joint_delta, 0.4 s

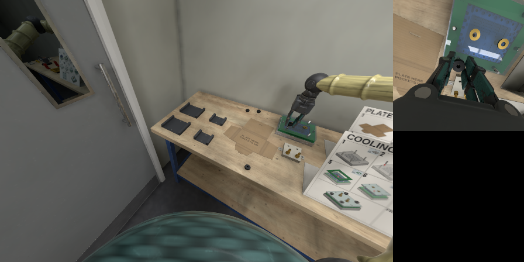R joints 136 59 31 96 -69 -72 -127, 729 -522 106, 0 0 -100, -52 -85 0, 25. Torso joints 594. Base. Camera 132 2 596, 72 3 -70, 4 -100 0

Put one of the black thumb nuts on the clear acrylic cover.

R494499497501498508501475
